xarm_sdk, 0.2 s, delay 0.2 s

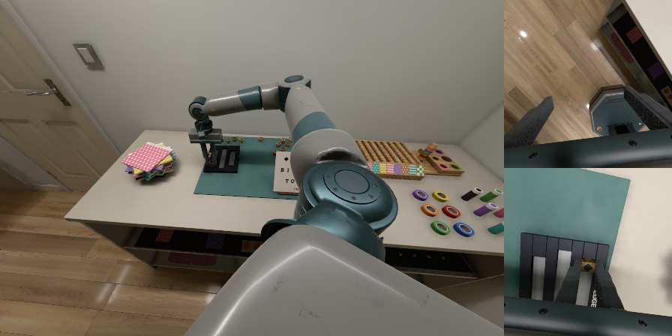R 588 -429 38, -4 6 -100, 83 56 0, 23. L 579 218 263, 0 0 -100, 0 -100 0, 128. Base. Head -55 46. Camera 102 -67 591, 40 -57 -72, -82 -57 0
right.set_servo_cartesian([587.8, -429.3, 38.3, 180.0, -3.9, 123.9])
right.set_gripper_position(153)
left.set_servo_cartesian([579.0, 218.4, 262.6, -180.0, 0.1, 0.1])
left.set_gripper_position(850)
base.move(0.0, 0.0, 0.0)
head.move(-55.1, 45.8)

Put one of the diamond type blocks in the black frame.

right.set_servo_cartesian([586.7, -428.1, 35.5, 180.0, -3.8, 124.0])
right.set_gripper_position(123)
left.set_servo_cartesian([579.0, 218.6, 262.7, -180.0, 0.1, 0.1])
